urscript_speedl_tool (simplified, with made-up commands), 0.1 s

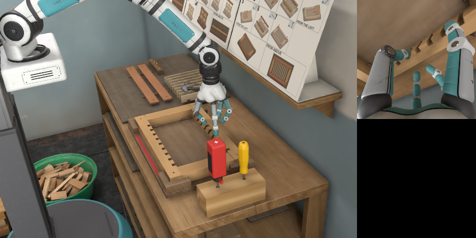R 63 797 1352, 1 100 -1, 94 0 34, 50, tips 0 -33 146, 89 -30 145, 18 27 146, -18 27 146, -89 -30 145. Base. Camera 882, -4 50 86, 100 8 0

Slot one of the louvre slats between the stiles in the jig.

speedl(in_tool([-0.002, 0.001, -0.056, 0.00, 0.00, 0.00]), a=5)
rq_move(172)
set_thumb([0.000, 0.000, 0.000])
set_index([0.070, -0.019, -0.050])
set_middle([0.000, 0.000, 0.000])
set_ring([-0.009, -0.001, 0.000])
set_little([-0.070, -0.029, -0.050])
set_base([0.000, 0.000, 0.00])
